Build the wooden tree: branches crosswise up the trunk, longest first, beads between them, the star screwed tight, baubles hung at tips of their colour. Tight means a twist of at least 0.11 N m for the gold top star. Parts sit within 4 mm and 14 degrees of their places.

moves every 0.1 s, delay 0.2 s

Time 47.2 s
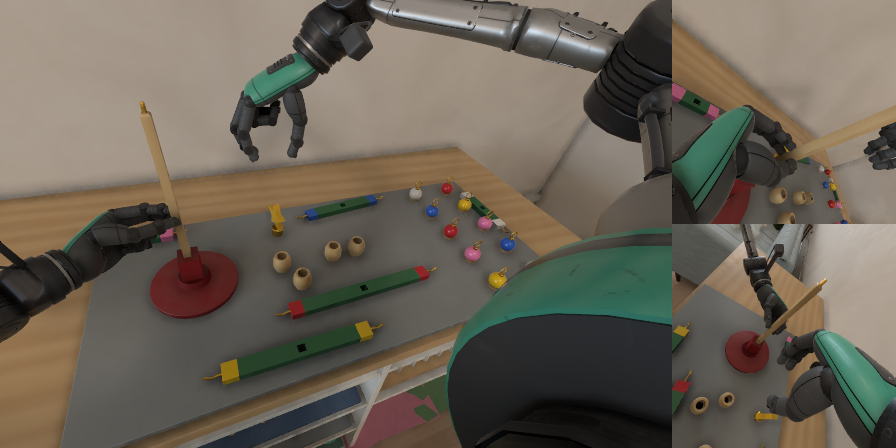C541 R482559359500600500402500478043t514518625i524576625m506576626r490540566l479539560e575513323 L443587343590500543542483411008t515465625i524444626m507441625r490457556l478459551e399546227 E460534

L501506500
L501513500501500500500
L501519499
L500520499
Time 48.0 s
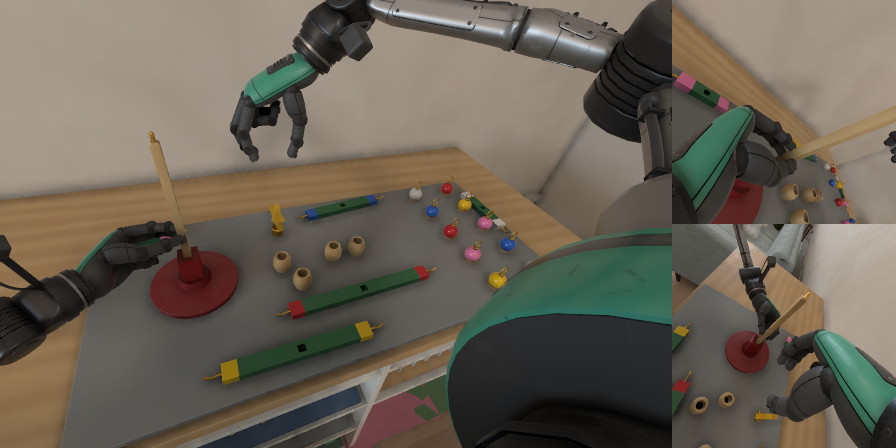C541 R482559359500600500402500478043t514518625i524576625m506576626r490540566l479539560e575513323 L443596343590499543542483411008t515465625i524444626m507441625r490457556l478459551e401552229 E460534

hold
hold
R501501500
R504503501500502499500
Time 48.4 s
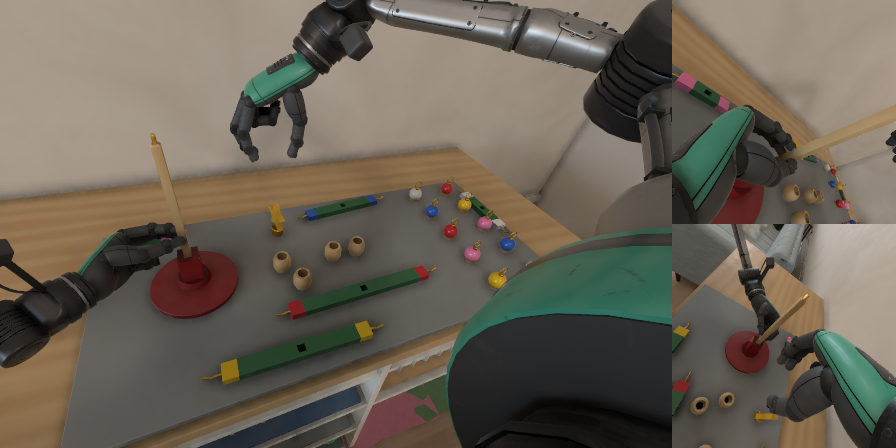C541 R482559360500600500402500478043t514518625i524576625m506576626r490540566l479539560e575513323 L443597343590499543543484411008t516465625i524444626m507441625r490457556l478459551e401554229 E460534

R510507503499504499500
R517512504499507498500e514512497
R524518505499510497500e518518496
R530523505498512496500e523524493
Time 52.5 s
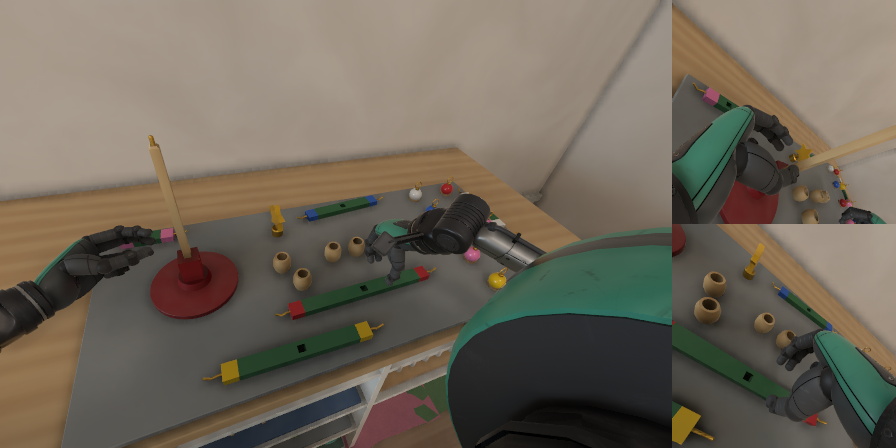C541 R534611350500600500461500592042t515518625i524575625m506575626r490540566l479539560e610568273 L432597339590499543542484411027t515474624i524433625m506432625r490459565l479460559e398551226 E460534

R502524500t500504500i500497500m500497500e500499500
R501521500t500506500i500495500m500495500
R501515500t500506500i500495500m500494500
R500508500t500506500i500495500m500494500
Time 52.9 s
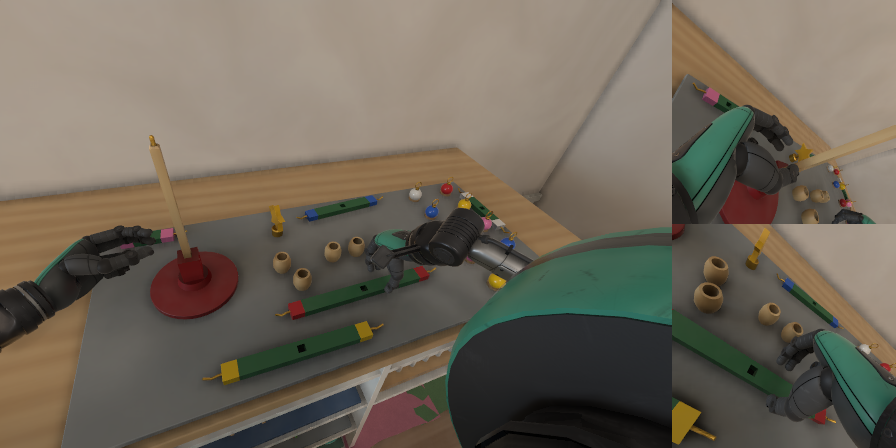C541 R535619350501600499461501592040t515519625i524574625m506574626r490540566l479539560e609569272 L432597339590499543542484411026t515473624i524433625m506432625r490460566l478461560e398551226 E460534

Rt500505500i500495500m500494500
Rt500501500i500495500m500494500
Ri500495500m500497500
Rt500503499i500499500m500498499
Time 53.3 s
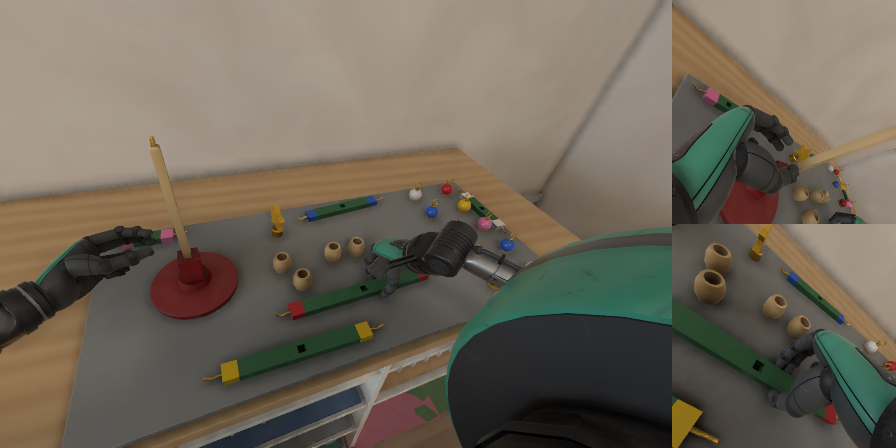C541 R535623350501600499461501592027t515525625i524567625m506567626r490540566l479539560e609569272 L432597339590499543542484411026t515473624i524433625m506432625r490460566l478461560e398551226 E460534

R500500499t500511497i500498499m500497498r500500499l500500499
Rt501517496i499496498m500494497r500500497l500500497
Rt501519495i499493498m500492497l501500497
Rt501517496i499492498m500491497r500500497
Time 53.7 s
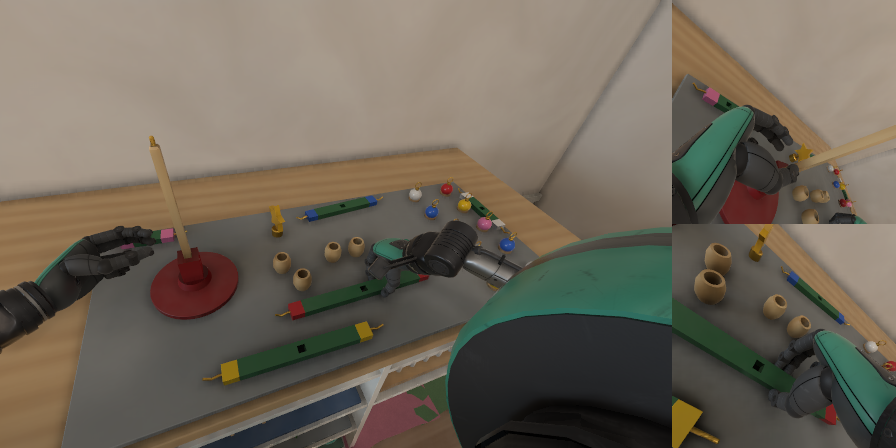C541 R535623350501600499461501592024t515526624i524566625m506565625r490540566l479539559e609569272 L432597339590499543542484411026t515473624i524433625m506432625r490460566l478461560e398551226 E460534

Rr500500497l501501497
hold
Rr500500497l500500498
Rr500500497l500500498
L499499500500499500500
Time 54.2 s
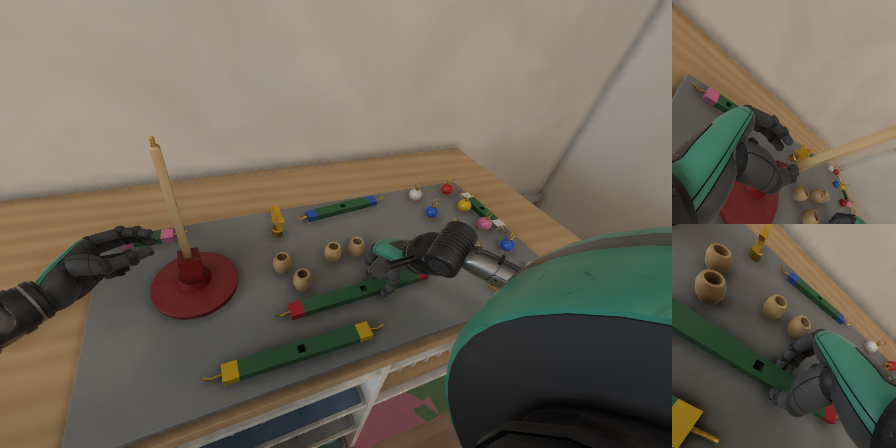C541 R535623350501600500461501592023t515527625i524565625m507565625r491540561l479540555e609569272 L432597339590499543542484411026t515473624i524433625m506432625r490460566l478461560e398551226 E460534

Rr499501498l500501498 L497498501500498502500
L494496503501496506500
L490493505501493509500
Rt502517495r500501499l500501499 L487492506500492512500
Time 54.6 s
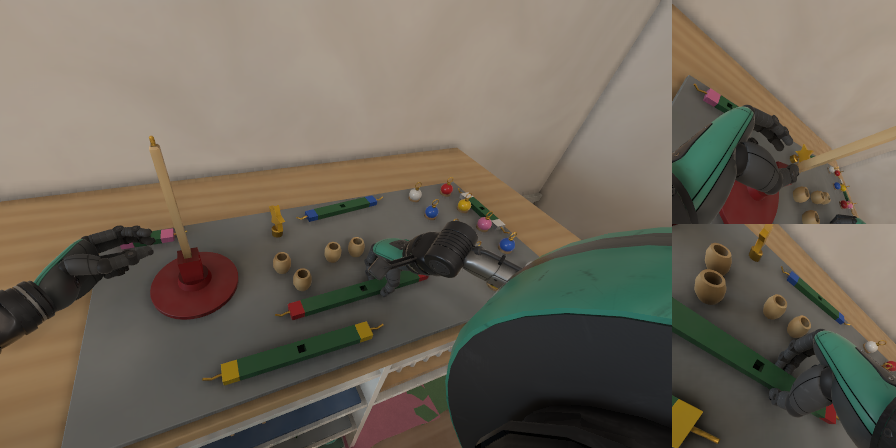C541 R535623350501600500461501592023t515527625i524565625m507565625r490540558l479540553e609569272 L431597339590501544544484411026t515473624i524433625m506432625r490460566l478461560e398551225 E460534

L483489505499491515500
L480485503498491517500
Rr500501499 L477482500497491520500
L474479496496492523500
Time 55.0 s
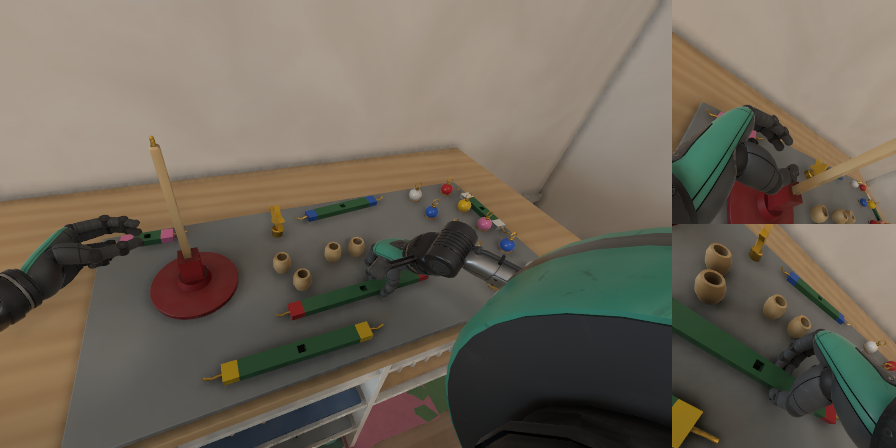C541 R535623350501600499461501592023t515527625i524565625m507565626r490541557l478542551e609569272 L425594342583516554555493417026t515473624i524433625m506432625r490460566l478461560e396549221 E460534

L470476490494493525500e490497474
L467472484491494526500e490494473
L466470478488497527500e491491474
L467469471487501527500e493489474
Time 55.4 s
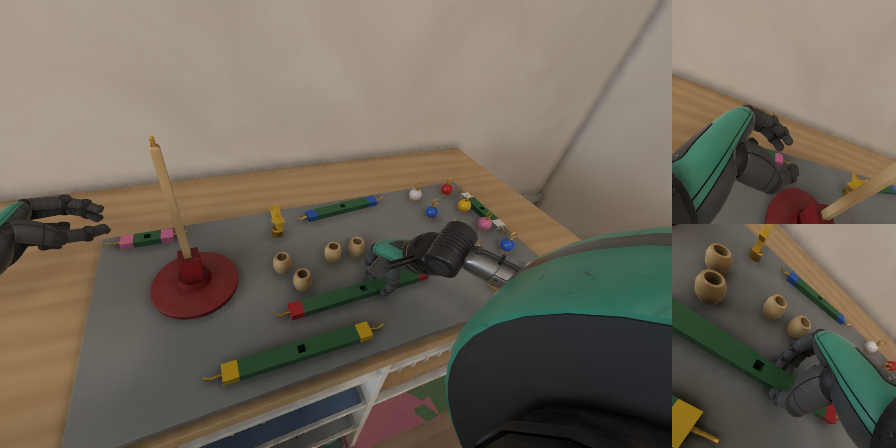C541 R535623350501600499460501592023t515527624i524565625m507565626r490542556l478542551e609569272 L413587340566544561565508424026t515473624i524433625m506432625r490460566l478461560e391548211 E460534

L471469463485505525500e494488474
L476468456484508524500e495488474
L482469452483510523500e496489475
L487470450483513522500e498490476
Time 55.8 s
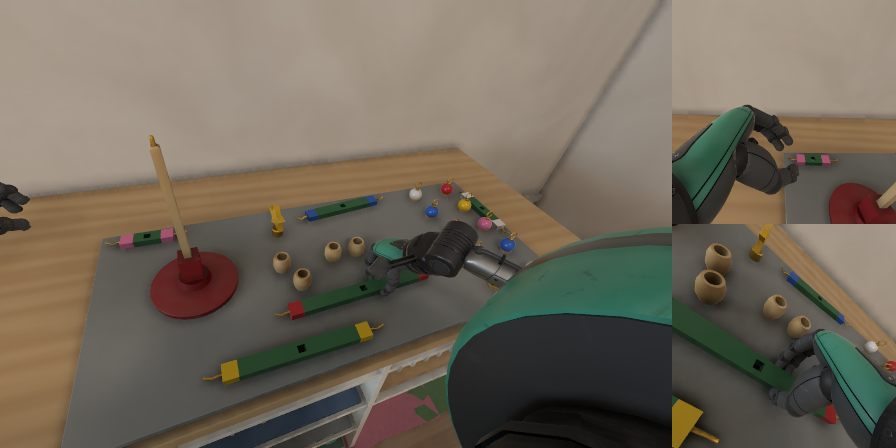C541 R535623350501600500460501592023t515527624i524565625m507565626r490542556l478542551e609569272 L399575327542576549559518421026t515473624i524433625m506432625r490460566l478461560e388544199 E460534

L490473449484515520500e499491478
L493475450485515518500e500492480
L495479454486514515500e500493483
L497481460488513512500e501494487
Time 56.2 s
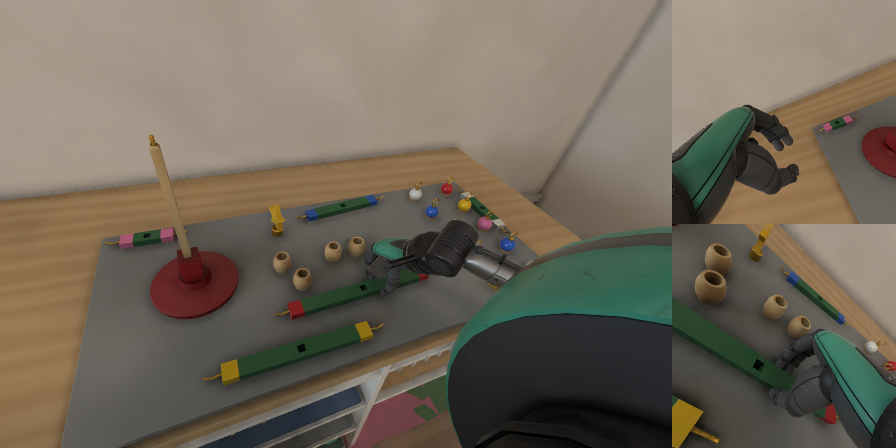C541 R535623350501600500460501592023t516527624i524565625m507565626r490542556l478542551e609569272 L392563305520595523538514409026t515473624i524433625m506432625r490460566l478461560e387539188 E460534

L498485468490511509500e501496490
L499489477493508507500e501496493
L500495486495505504500
L500498494
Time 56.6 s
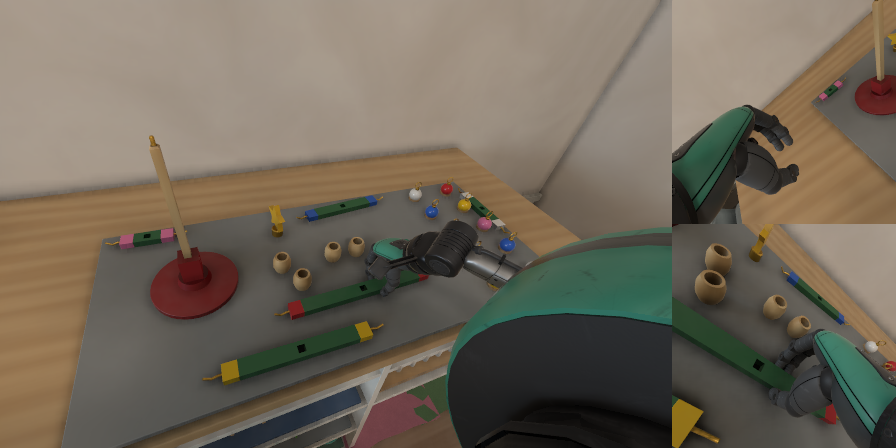C541 R535623350501600500460501592023t516527624i524565625m507565626r490542556l478542551e609569272 L389555286504600504519504402026t515473624i524433625m506432625r490460566l478461560e387537182 E460534

hold
hold
hold
R500493500
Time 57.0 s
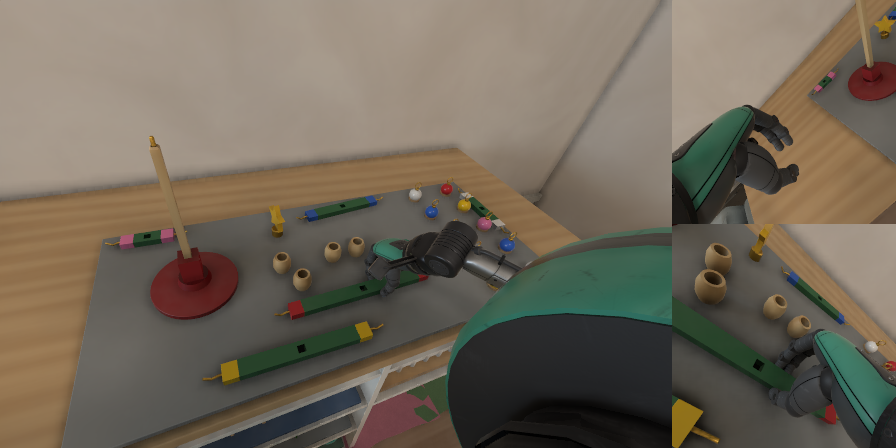C541 R535623350501600500460501592023t516527624i524565625m507565626r490542556l478542551e609569272 L389553282500600500514500401026t515473624i524433625m506432625r490460566l478461560e387536180 E460534

R499484500
R496471501
R491460500
R481454500
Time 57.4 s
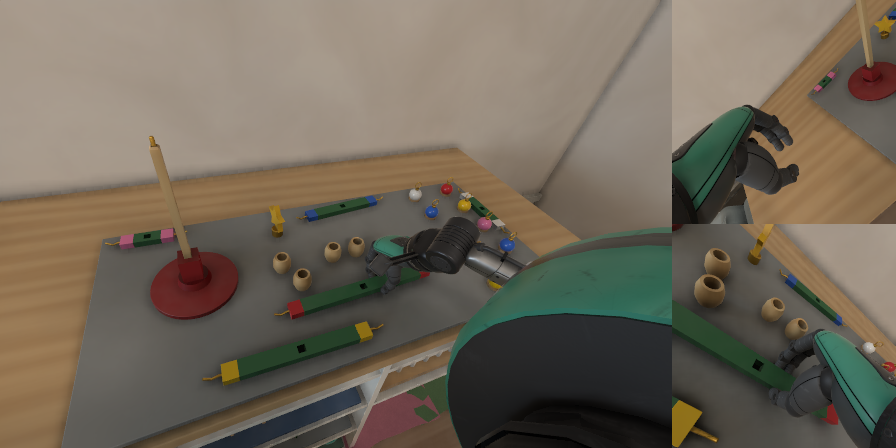C541 R535620350501600500461501592023t516527624i524565625m507565626r490542556l478542551e609569272 L389553283500600500514500401026t515473624i524433625m506432625r490460566l478461560e387536181 E460534

R470451500e495489540
R463450500e492479552
R461450500500500501500e488469555
R460449500
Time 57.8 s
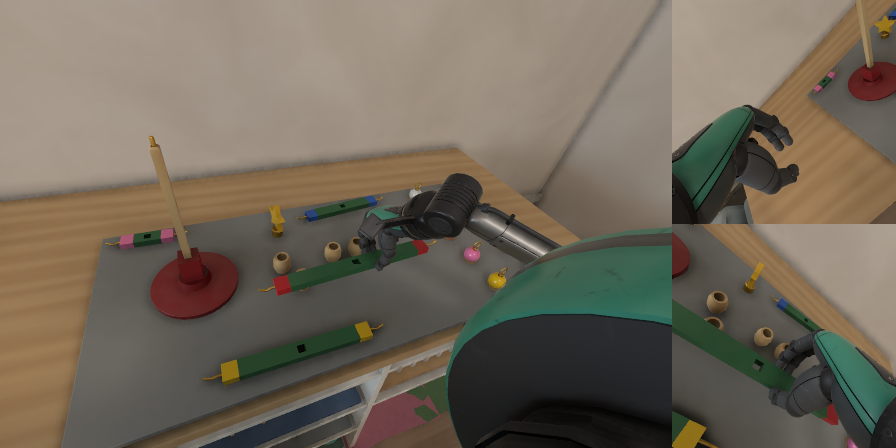C541 R527601350500600500461500592023t516527624i524566625m507565626r490542556l478542551e608566282 L389553283500600500514500401026t515473624i524433625m506432625r490460566l478461560e387536181 E460534

R460449500
R461450500
R461450500
R461449500
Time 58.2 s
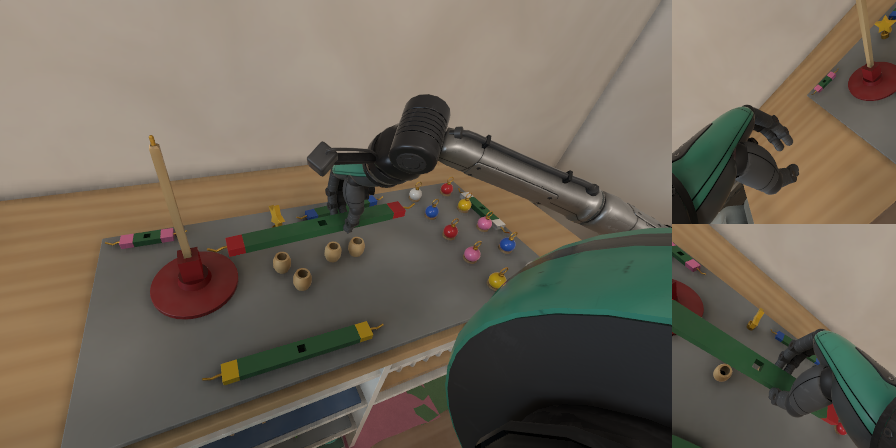C541 R510580350500600500461500592023t516527624i524566625m507565626r490542556l478542551e601548306 L389553283500600500514500401026t515473624i524433625m506432625r490460566l478461560e387536181 E460534

R461449500e466435515
R461449500e464445509
R460450500e462452505 L500499500
R460449500
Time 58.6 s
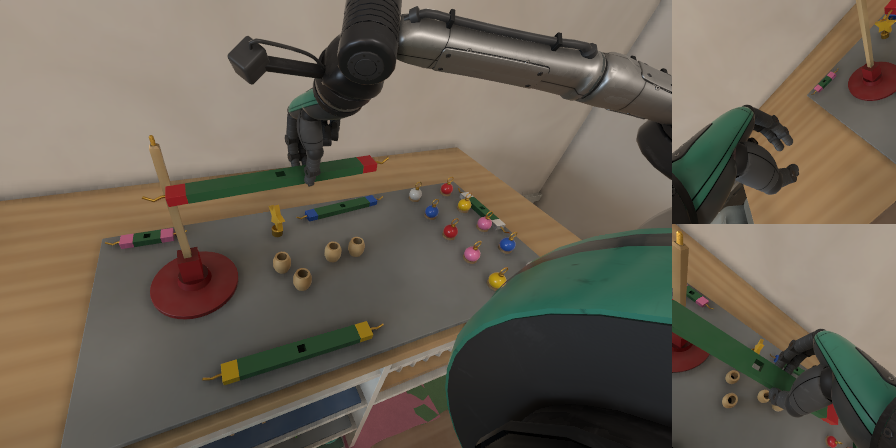C541 R493558350500600500461500592023t516527624i524566625m507565626r490542556l478542551e588517317 L389553283500600500514500401026t515473624i524433625m506432625r490460566l478461560e387536181 E460534

R460453499
R457464499
R455479499
R455500500501500501500
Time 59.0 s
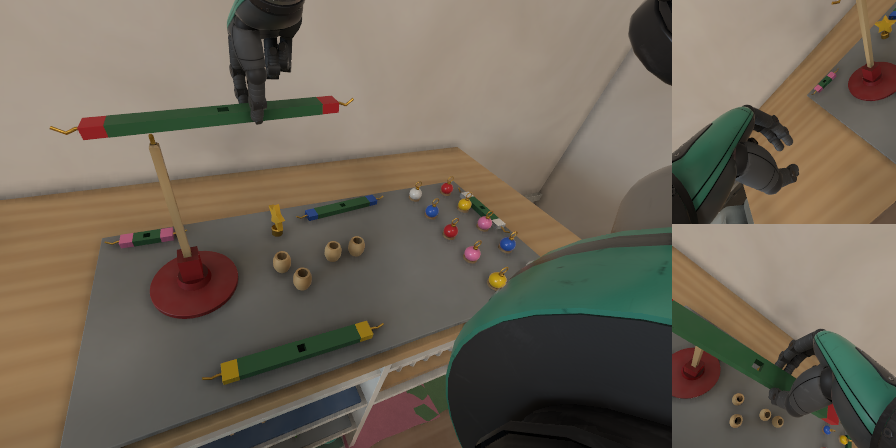C541 R476536349500600500461500592023t516527624i524566625m507565626r490542556l478542551e571497317 L389553283500600500514500401026t515473624i524433625m506432625r490460566l478461560e387536181 E460534

R459515500
R473519500e476504507
R487514500e490508508
R497507500
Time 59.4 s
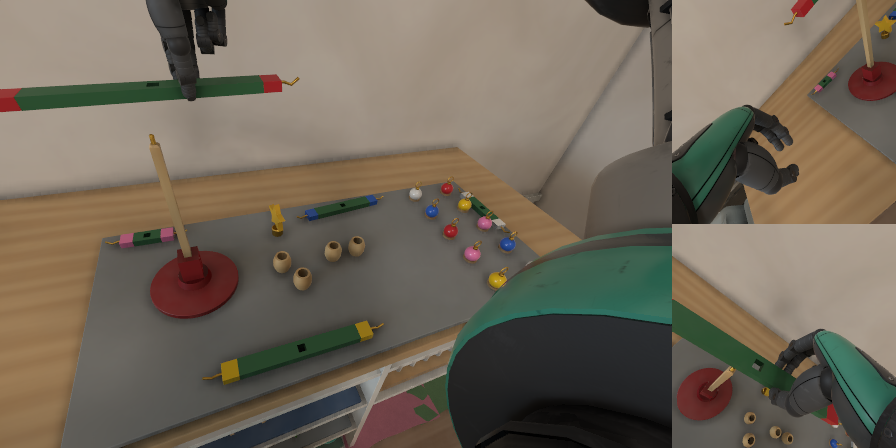C541 R457534349500600501461499592023t516527624i524566625m507565626r490542556l478542551e553489317 L389553283500600500514500401026t515473624i524433625m506432625r490460566l478461560e388536181 E460534

R500502500500500501500
hold
hold
R502505499500500502500
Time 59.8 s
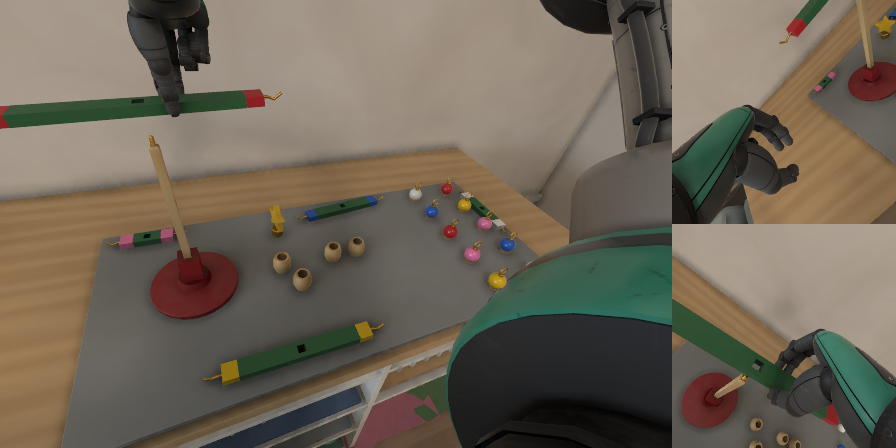C541 R453539349499600501461499592023t516527624i524566625m507565626r490542556l478542551e549492319 L389553283500600500514500401026t515473624i524433625m506432625r490460566l478461560e387536181 E460534

R503510499499500503500
R504516499t501516496r500501499
R503520499499500502500
R501521499
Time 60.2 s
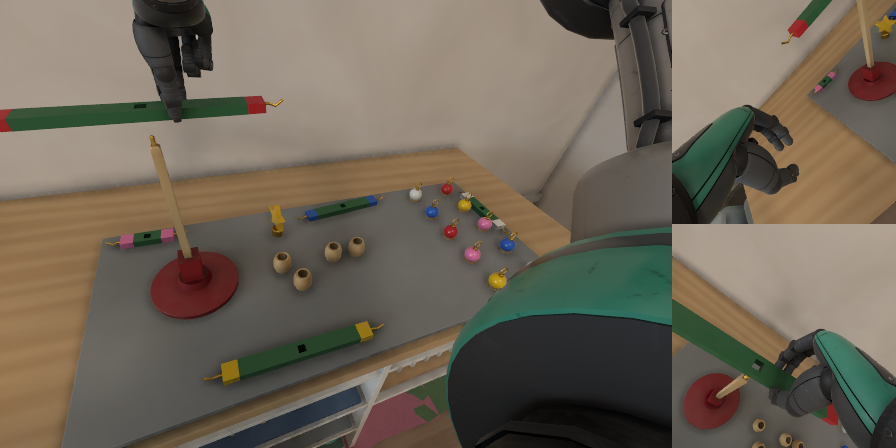C541 R453541349497600500461498592023t516527624i524566625m507565626r490542556l478542551e551493320 L389553283500600500514500401026t515473624i524433625m506432625r490460566l478461560e388536181 E460534

R500519500
R500521500
R500525499
R500531499
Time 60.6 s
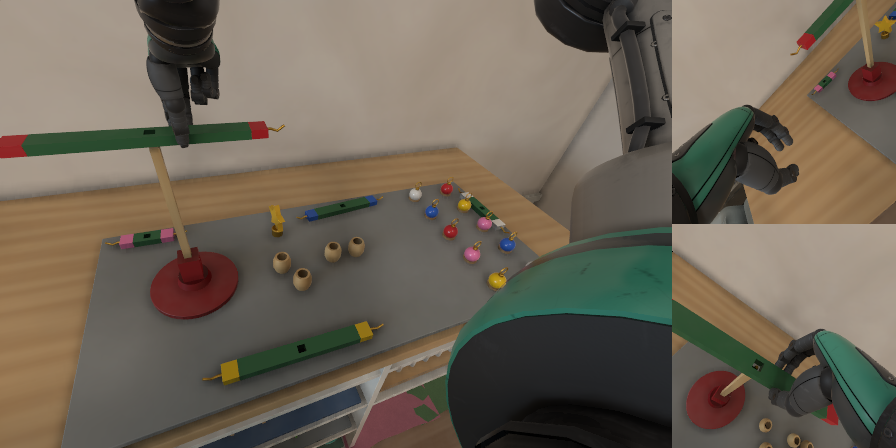C541 R454550349495600500461499592023t516527625i524565625m507565626r490543556l478542551e552495321 L389553283500600500514500401026t515473624i524433625m506432625r490460566l478461560e387536181 E460534

R500536500
R500540500e496513508
R501542500e494516509
R501543500
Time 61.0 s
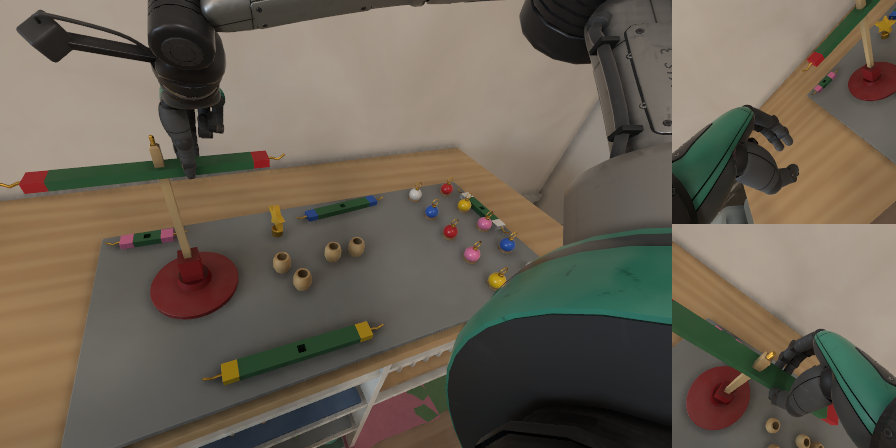C541 R453563349495600500461499592023t516527625i524565625m507565626r490543556l478542551e550498323 L389553283500600500514500401026t515473624i524433625m506432625r490460566l478461560e387536181 E460534

R501543500
R500543499
R500543499
R500541500
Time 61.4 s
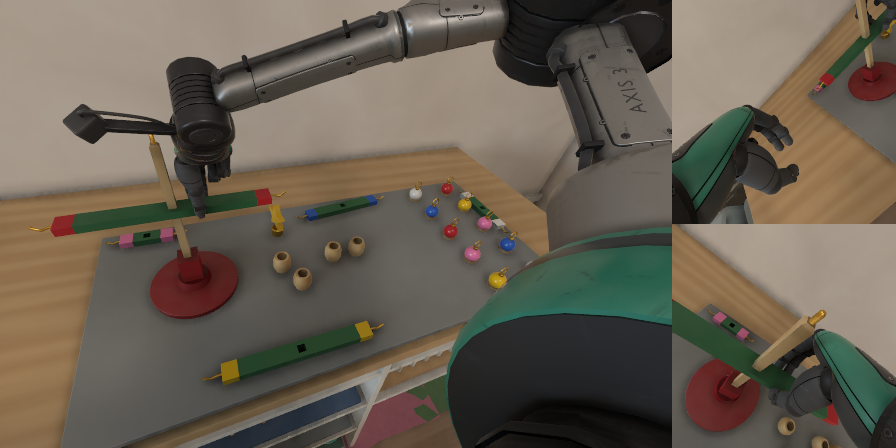C541 R454581349495600500461499592023t516527625i524565625m507565625r490543556l478542551e547504327 L389553283500600500514500401026t515473624i524433625m506432625r490460566l478461560e387536181 E460534

R501537500
R501525499
R501514499500499500500
hold
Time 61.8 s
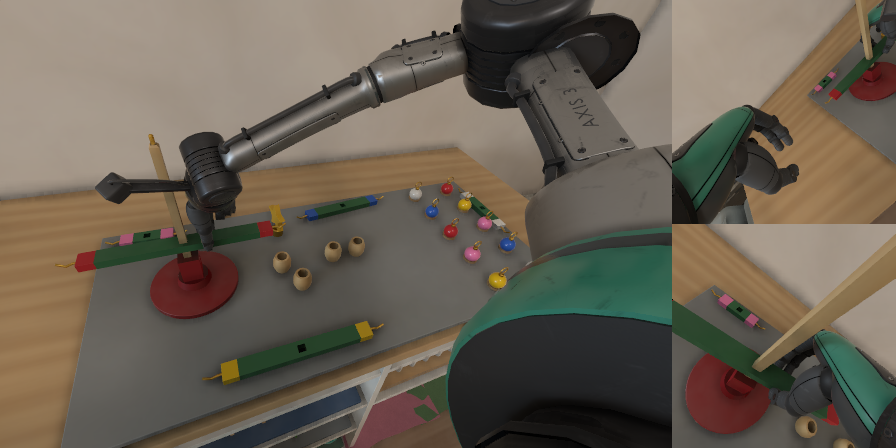C541 R454599349495600499461499592023t516527625i524565625m507565625r490543556l478542551e542510329 L389553283500600500514500401026t515473624i524433625m506432625r490460566l478461560e388536181 E460534

R500501500
hold
hold
Rt501512497i499494498m499493498
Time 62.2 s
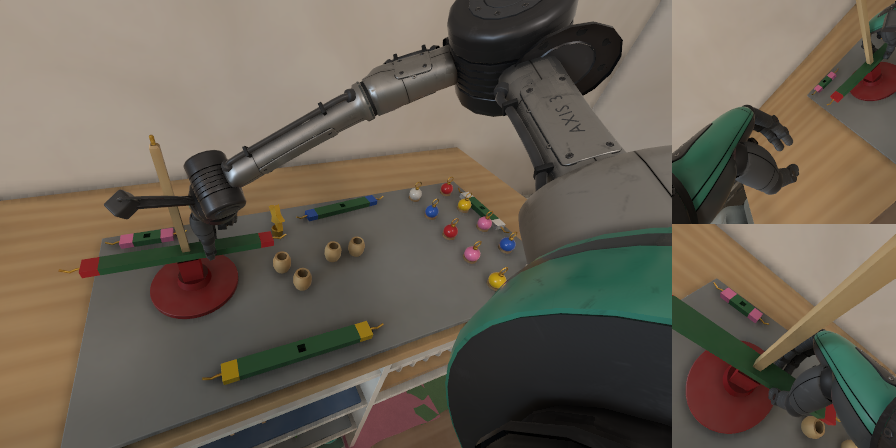C541 R454603349495600499460499592023t516527625i524565625m507565626r490543556l478542551e541512330 L389553283500600500514500401026t515473624i524433625m506432625r490460566l478461560e387536181 E460534

Rt500504499i500498499m500498499
Rt500499500i500501500m500501500
Rt500499500i500501500m500501500
R502495500t500499500i500502500m500502500
R505490501i500501500m500501500
R511482503500501501500t500497500i500503500m500503500
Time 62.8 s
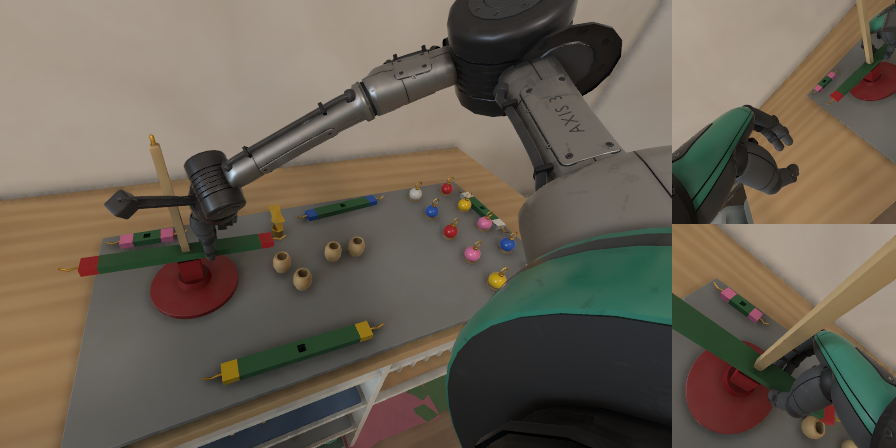C541 R454603349495600499460499592026t516525625i524567625m506566626r490543556l478542551e541512330 L389553283500600500514500401026t515473624i524433625m506432625r490460566l478461560e387536181 E460534

R518476504499502502500t500492500i500508500m500509500r500499502l500499501
R529476503498505507500t500489499i500511500m500512499r500498506l500498505
R540481501497509511500r500499504l500499504
R549490499496512516500t499496500m500504500r500499507l500499502
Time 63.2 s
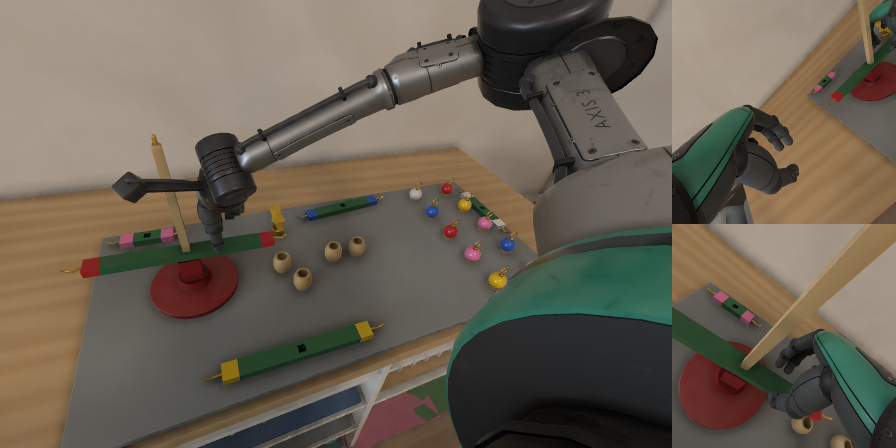C541 R458596350494600499461499592034t516522625i524571625m506571626r490543556l478541551e548509329 L389553283500600500514500401026t515473624i524433625m506432625r490460566l478461560e388536181 E460534

R553500498496514519500l501498503
R552516497495515520500r500499504
R548529497495515520500
R542537496496513518500l500500501
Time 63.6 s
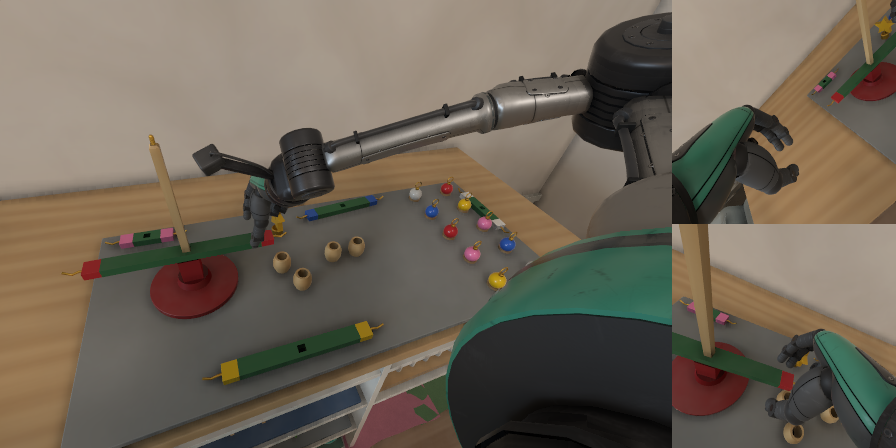C541 R477591350472596497478496597051t515514624i524579625m506580625r490540564l478539556e578519324 L389553283500600500514500401026t515473624i524433625m506432625r490460566l478461560e387536181 E460534

R534537496497511515500r500500501l500501501e539549455
R521528497498507510500
R511518499498504505500l500501501
R504508500
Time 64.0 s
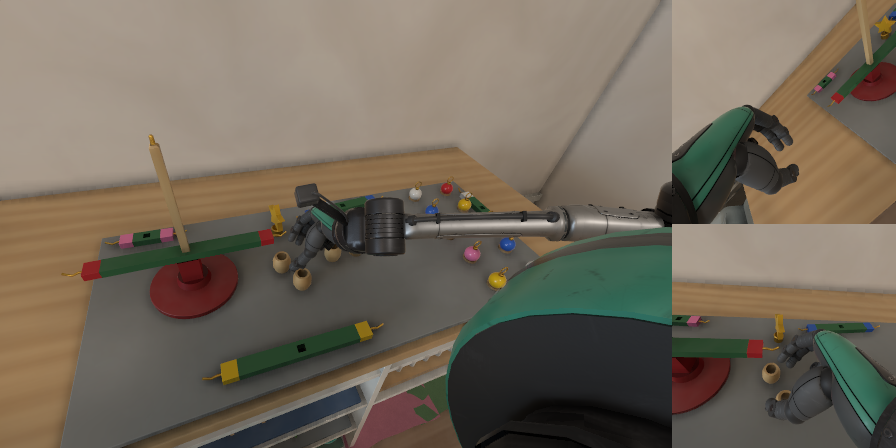C541 R494605348447585499497499600051t515514625i524579625m506580626r490540566l479538558e602545306 L389553283500600500514500401026t515473624i524433625m506432625r490460566l478461560e387536181 E460534

R501503500
hold
hold
hold
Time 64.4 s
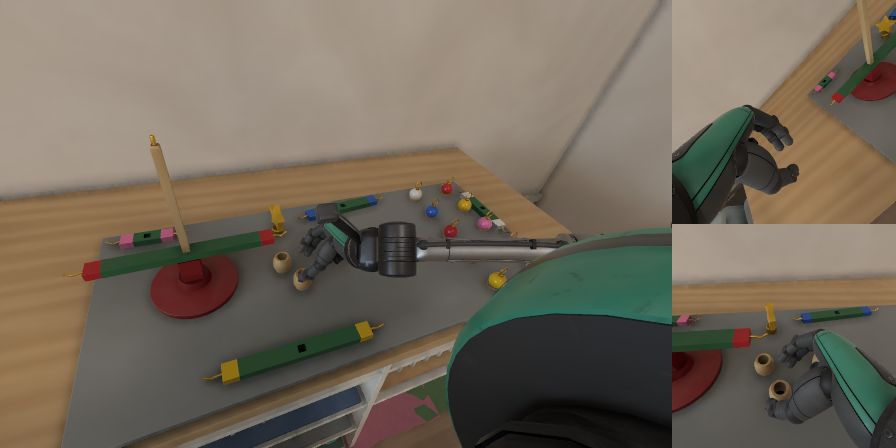C541 R497610348443582499500501600051t515514625i524579625m506580626r490540566l479539559e604548302 L389553283500600500514500401026t515473624i524433625m506432625r490460566l478461560e388536181 E460534

hold
R500504500
R501511500501500499500t500503500i500497500m500497500
R501518500t500505500i500495500m500495500
R500523500t500505500i500495500m500495500
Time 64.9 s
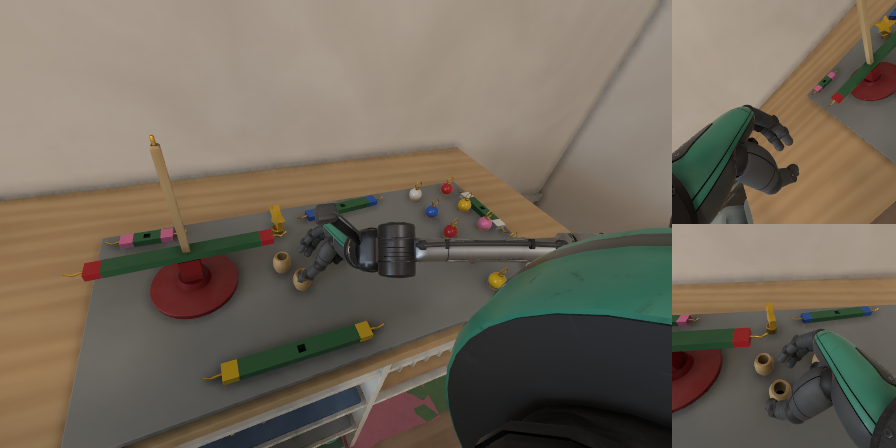C541 R497611348443582499500501600051t515514625i524579625m506580626r490540566l479539559e604547303 L389553283500600500514500401026t515473624i524433625m506432625r490460566l478461560e387536181 E460534

R500521500t500505500i500495500m500495500
R500515500t500504500i500495500m500495500
R500507500t500504500i500496500m500495500
R501502500t500505500i500495500m500494500
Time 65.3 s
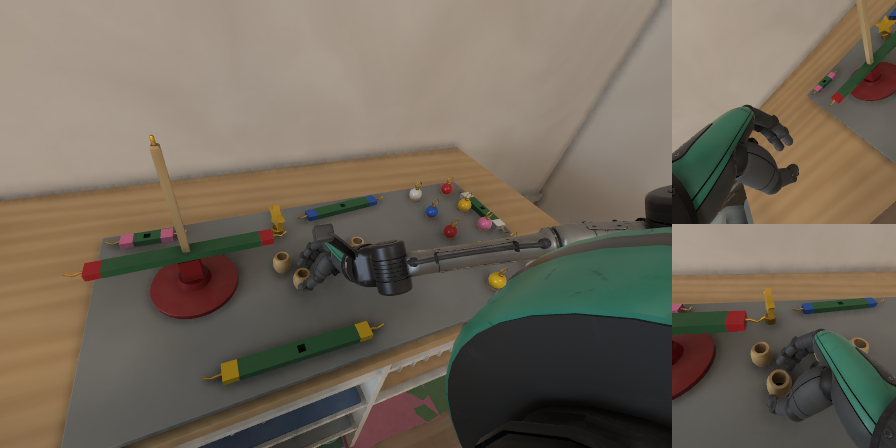C541 R497619348444583500500500600040t515519625i524573625m506574626r490540566l479539559e599543309 L389553283500600500514500401026t515473624i524433625m506432625r490460566l478461560e387536181 E460534

Rt500505500i500496500m500494500
Rt500500499i500501500m500497500
Rt500505499i499499500m500498499r500500499
Rt501510498i499497499m500497498r500500497l500500498
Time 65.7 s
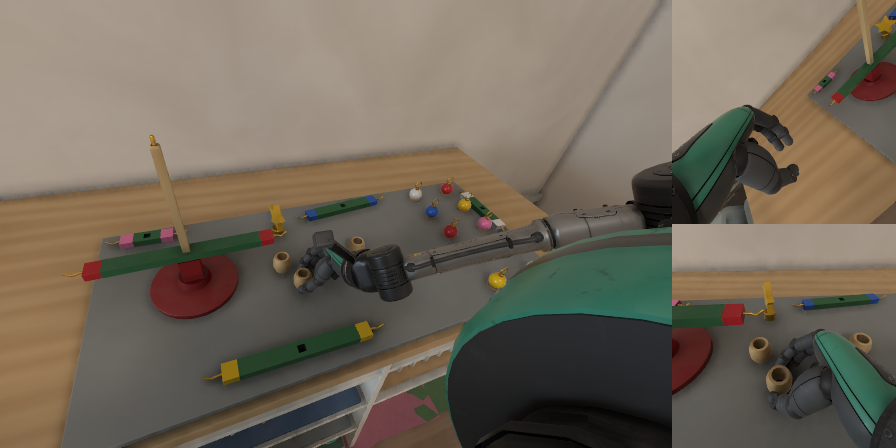C541 R497621349444583500501500600031t515523625i524569625m506568626r490540566l479539559e597540312 L389553283500600500514500401026t515473624i524433625m506432625r490460566l478461560e387536181 E460534

Rl501500497
Ri500496499m500496498r500500497
Rr500500497l501501498
Rt500508499r500500497l500500498
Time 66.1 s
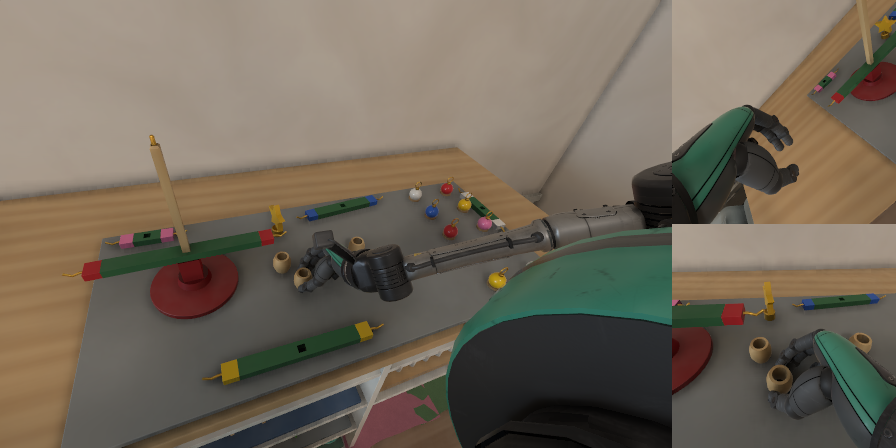C541 R497621349444583500501500600029t515524624i523569625m507568625r490540564l479539557e597540312 L389553283500600500514500401026t515473624i524433625m506432625r490460566l478461560e387536181 E460534

Rr500500497l500500498
hold
R500498500t500508498r500501497l500501498
R500493500
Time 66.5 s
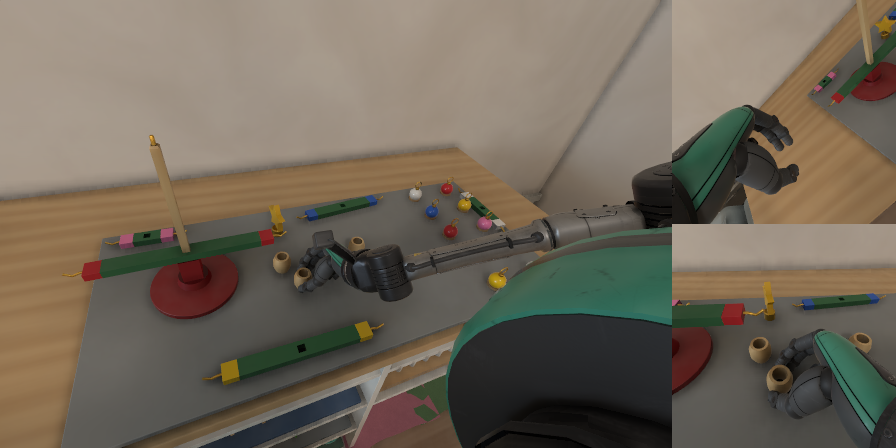C541 R497621349444583500501500600029t515524625i524568625m507568625r491540560l479539555e597540312 L389553283500600500514500401026t515473624i524433625m506432625r490460566l478461560e387536181 E460534

R499485500e513517484
R497473500r499501499l500501499
R495463500
R488454500
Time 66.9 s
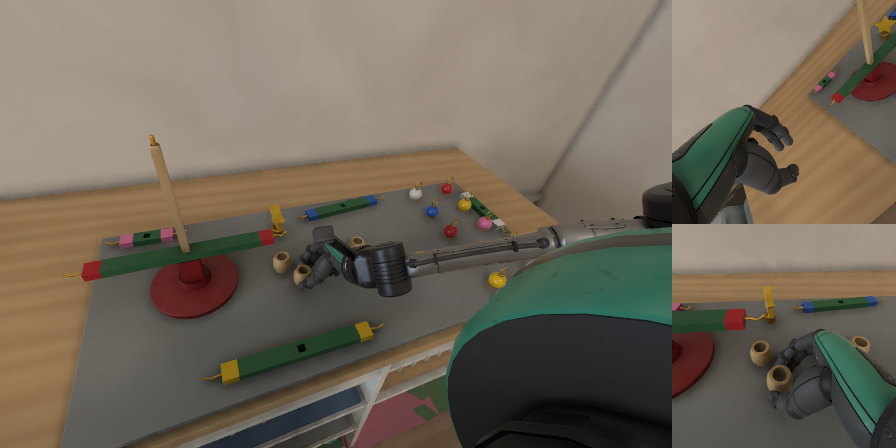C541 R497618349444583500501500600029t515524624i524568625m507568625r491541558l479540553e600544308 L389553283500600500514500401026t515473624i524433625m506432625r490460566l478461560e387536181 E460534

R480450499r500501499
R474448499
R472447499
R471447499
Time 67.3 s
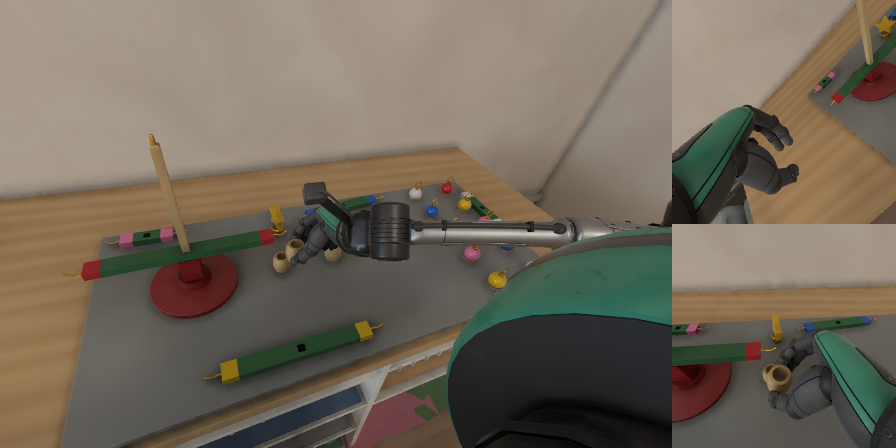C541 R492599348444583500501500600029t515524624i524568625m507568625r490542557l478541552e601545306 L389553283500600500514500401026t515473624i524433625m506432625r490460566l478461560e387536181 E460534

R471447498
R471447498
R469448498499500500500e471456513
R466451499
